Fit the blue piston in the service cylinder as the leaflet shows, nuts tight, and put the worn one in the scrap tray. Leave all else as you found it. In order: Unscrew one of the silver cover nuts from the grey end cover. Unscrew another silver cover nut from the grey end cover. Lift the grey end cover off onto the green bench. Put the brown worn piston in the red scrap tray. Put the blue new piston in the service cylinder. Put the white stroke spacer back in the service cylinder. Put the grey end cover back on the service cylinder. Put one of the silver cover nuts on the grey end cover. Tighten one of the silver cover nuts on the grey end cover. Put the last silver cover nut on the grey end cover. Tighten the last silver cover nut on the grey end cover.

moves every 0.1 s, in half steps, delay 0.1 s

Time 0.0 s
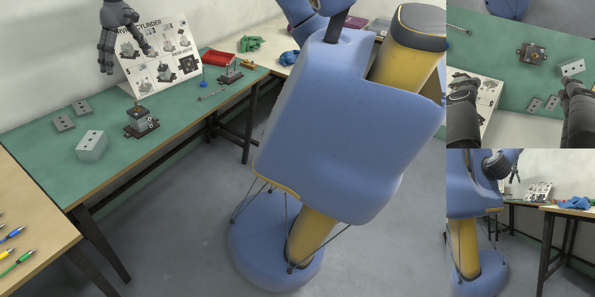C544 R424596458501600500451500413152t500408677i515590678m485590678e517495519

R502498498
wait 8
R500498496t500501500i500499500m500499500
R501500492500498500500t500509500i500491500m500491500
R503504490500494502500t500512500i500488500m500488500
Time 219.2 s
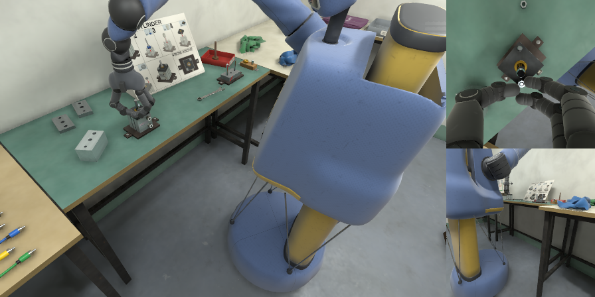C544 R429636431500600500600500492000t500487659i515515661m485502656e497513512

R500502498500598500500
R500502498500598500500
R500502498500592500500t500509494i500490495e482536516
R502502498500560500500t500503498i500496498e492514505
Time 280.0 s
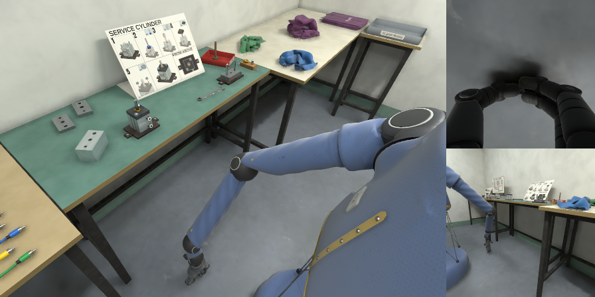C544 R483857368500600500566500575000t500487658i515506658m485512661e532686417

Rt500495500i500505500m500505500
Rt500492501i500511501m500507500
Rt500495500m500505499
Rt500497500
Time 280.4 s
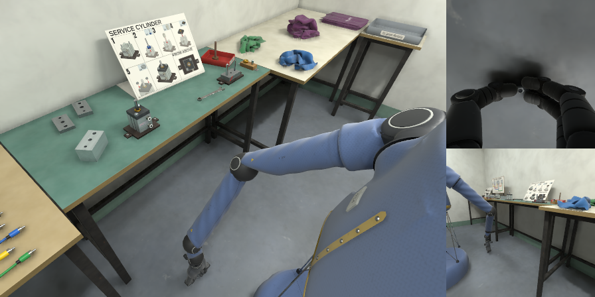C544 R483857368500600500566500575011t500482658i515512659m485517661e532686417

Rt500499501
Ri500502501
hold
hold
R500492500
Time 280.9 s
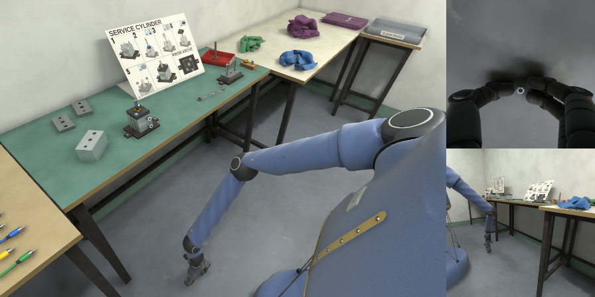C544 R483857368500600500566500575019t500478659i515520660m485520660e532686417

R500486500
R500484500
R500486500
R500490500
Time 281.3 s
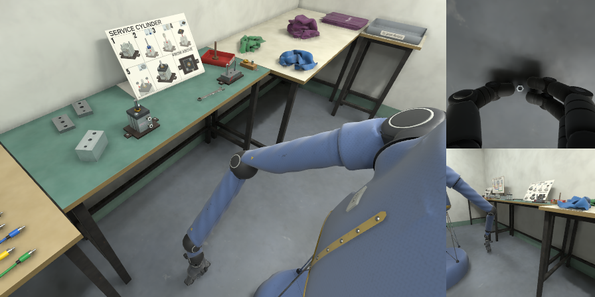C544 R483855368500600500566500575019t500478659i515520660m485520660e532685419

hold
hold
R496506500
R494516501
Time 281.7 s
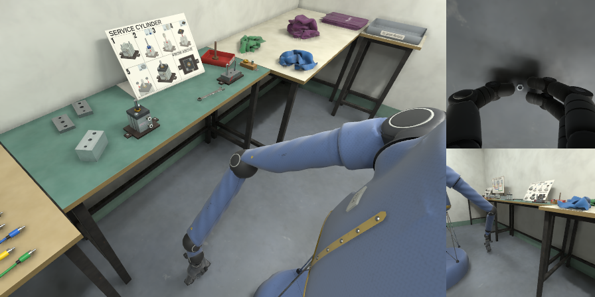C544 R483854369500600500566500575019t500478659i515520660m485520660e532684420

R498516500
R500512502
R502506500
hold
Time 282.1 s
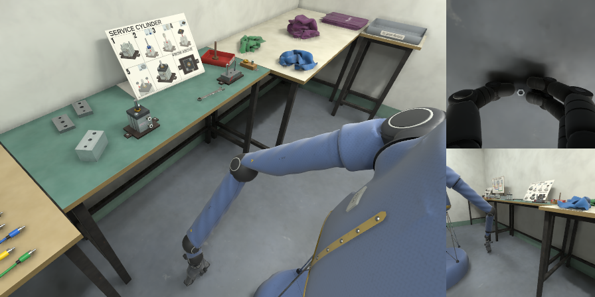C544 R482858369500600500566500575019t500479659i515520660m485521660e532686417

Rt500505500i500495500m500495500
hold
Ri500495500
Rt500503500i500495500m500495500
Rt500503500i500495500m500495500
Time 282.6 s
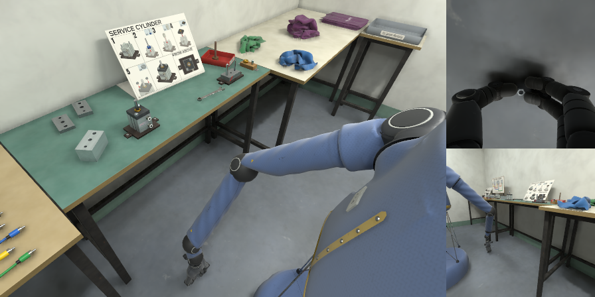C544 R482858369500600500566500575011t500483658i515516660m485516660e532687417

Rt500503500i500495500
Rt500501500i500495500m500499500
Rt500499500i500495500m500501500
Rt500500499i500500499m500499500
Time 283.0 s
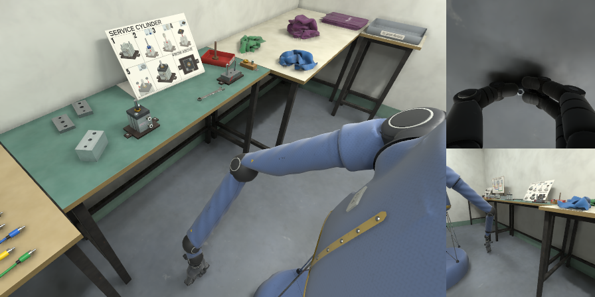C544 R482858369500600500566500575005t500485659i515511660m485514660e532686417

Rt500502499i500500499m500498499
Rt500503498i500500499m500497499
hold
R500496500t500504498
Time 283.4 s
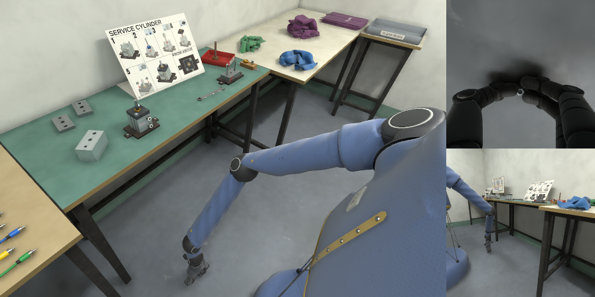C544 R482858369500600500566500575004t500485658i515509659m485514660e532687417

R500488500
R502482502t500503499i500499500m500496499
R502480502
R500478500
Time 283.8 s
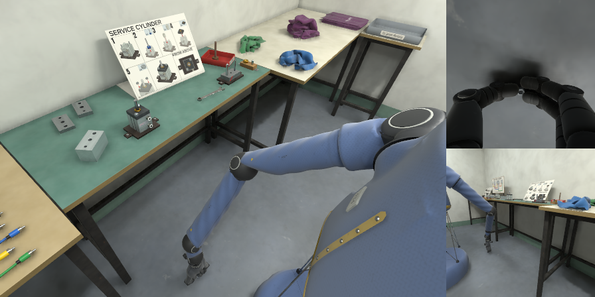C544 R482856369500600500566500575004t500485658i515509659m485514660e532685418

R498472498
R498476498t500504499i500499500m500495498
hold
hold
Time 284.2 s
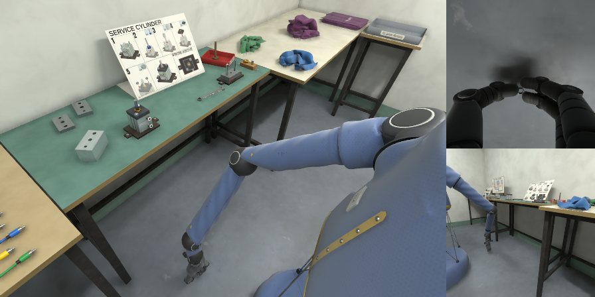C544 R482851369499600500566500575003t500485658i515508659m485514661e531682422

hold
Ri500499500m500494497
hold
R500496500
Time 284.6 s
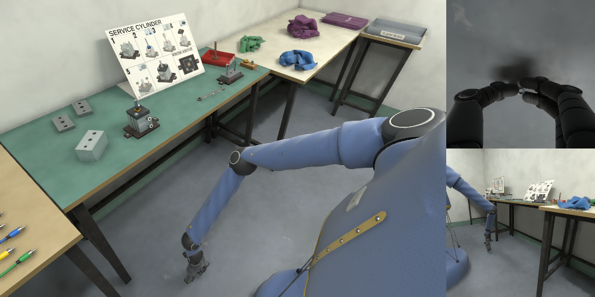C544 R482851369500600500566500575002t500486659i515507659m485514661e531682422

R500486500
R500472502
R500458500
R500444500
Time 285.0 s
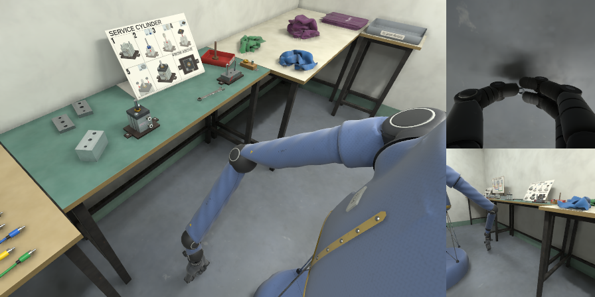C544 R482847369500600500566500575002t500486659i515506659m485514661e531681424

R500428498500498498500
R500416500
R500404500
R500398498
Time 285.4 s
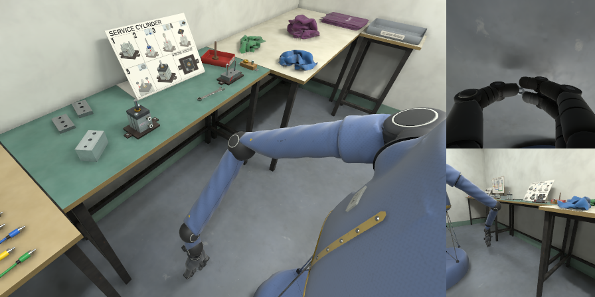C544 R482830369499600500565500576002t500486659i515506659m485514661e530671433

R500392500
R500392498
R500392498
R498390498e485434530
